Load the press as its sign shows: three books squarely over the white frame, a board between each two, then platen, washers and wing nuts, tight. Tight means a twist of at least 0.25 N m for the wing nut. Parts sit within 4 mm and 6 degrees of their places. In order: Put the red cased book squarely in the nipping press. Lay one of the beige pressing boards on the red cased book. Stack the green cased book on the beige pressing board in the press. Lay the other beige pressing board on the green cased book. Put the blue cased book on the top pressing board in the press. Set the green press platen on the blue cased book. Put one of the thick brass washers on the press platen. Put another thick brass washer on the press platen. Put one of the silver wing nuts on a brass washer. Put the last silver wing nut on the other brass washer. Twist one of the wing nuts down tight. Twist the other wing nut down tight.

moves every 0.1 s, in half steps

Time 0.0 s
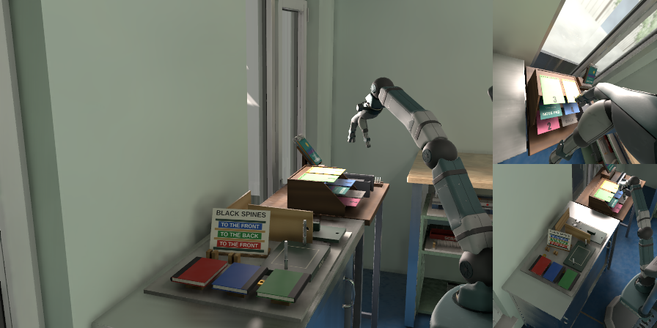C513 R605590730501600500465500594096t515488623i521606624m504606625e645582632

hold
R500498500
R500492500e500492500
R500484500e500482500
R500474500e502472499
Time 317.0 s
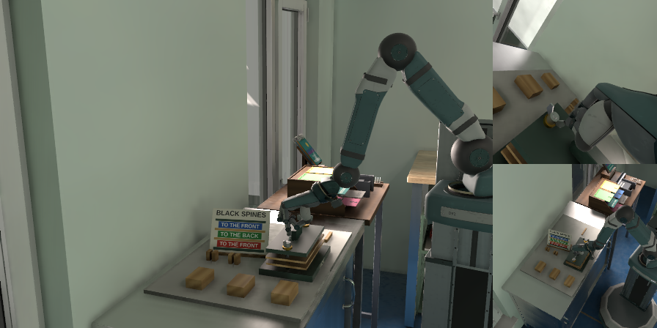C513 R530631606476597504404475515000t521543580i519537620m506544574e601506599

R506448499i505485491
R500460500i499504502
R496480501i498508504
Ri498513506
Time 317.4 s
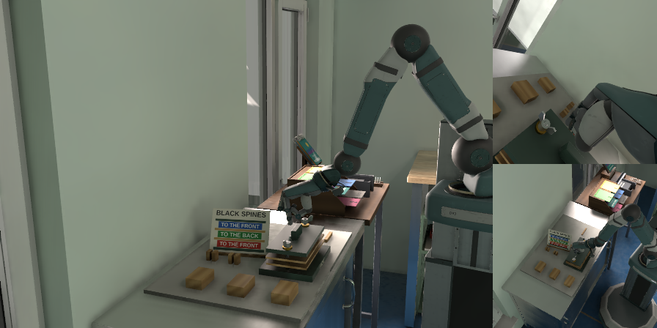C513 R530624606475597504404475515000t521543581i518543623m506544574e609501598

hold
Ri500502501
R500500500i500501500
hold
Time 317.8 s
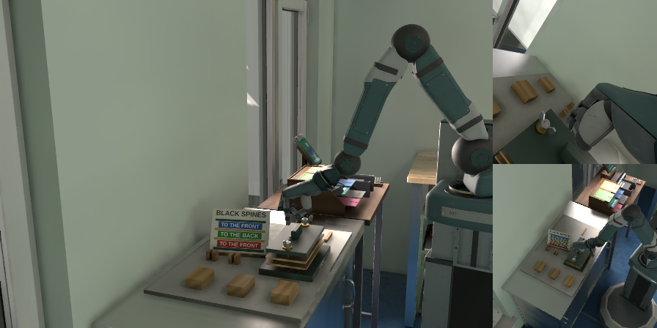C513 R530624606475597504404475515000t521544580i518546624m506544574e609501598

hold
R507498515500504500500
R514498534500508498500i500499500
R521496555499514496500
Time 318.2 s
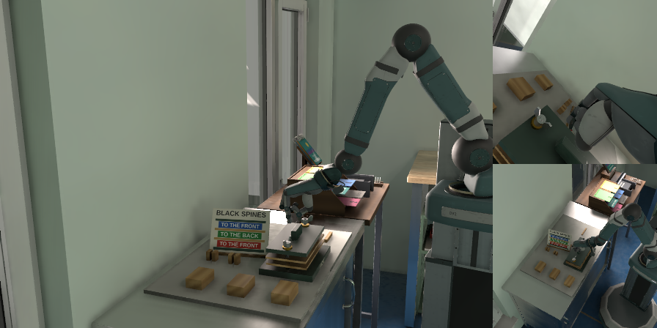C513 R532624611476597505405476519000t521544580i518547624m506544574e609500599

R528496570499516494500i500499500
R534494583499520492500i500501500
R538494591499522492500
R538494595497524492500
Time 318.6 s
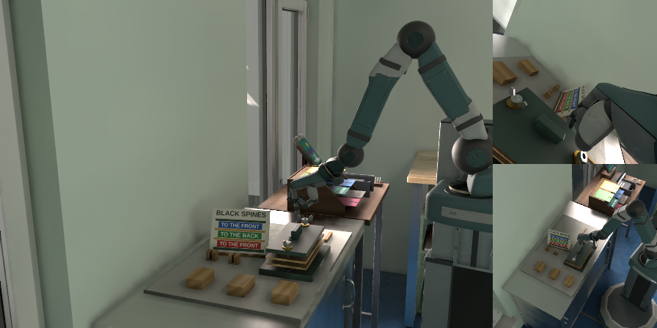C513 R539623627482598506407481533000t521544580i518546624m506544574e614498604

R536494595497524492500
R533496590499522492500i499502501
R531500576499518494500
R521512551499512496500
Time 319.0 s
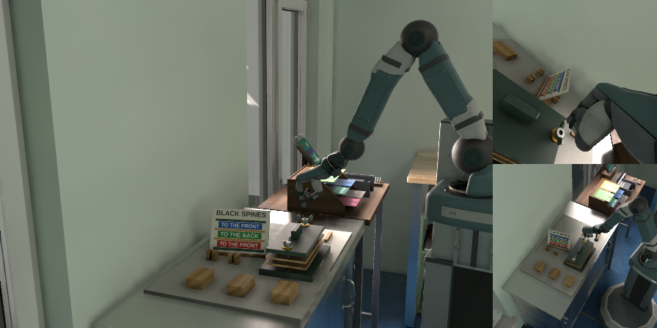C513 R546623643487599506412486546000t521544580i517547624m506544574e617498609

R511522527500506498500
R504518510
hold
R502500502
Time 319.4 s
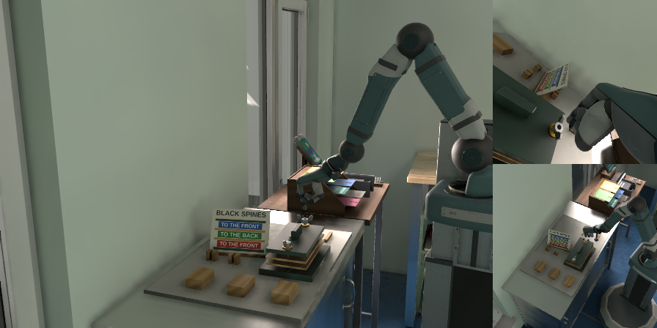C513 R546626645488599507413486547000t521544580i517548624m506544574e616499612

hold
hold
hold
R505504505500502500500
